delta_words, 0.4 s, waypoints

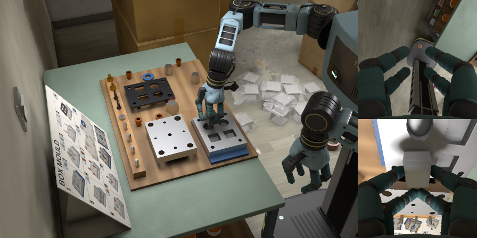R 62 934 1008, -19 98 -9, 41 -1 -91, 29, tips 19 -23 130, 19 23 131, -19 5 125, -19 -5 125. L 274 791 620, 1 100 0, -64 0 76, 22, tips 19 19 131, 19 -19 131, -19 -19 131, -19 18 131. Base. Camera 1037, -2 68 73, 100 4 0

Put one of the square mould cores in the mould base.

R right 8 down 9 near 56 cw 7 close 15t500525490i500464482m500485491r500515491 L right 1 near 1 tipaway 0 open 1t500500500i500500500m500500500r500500500 B500500500
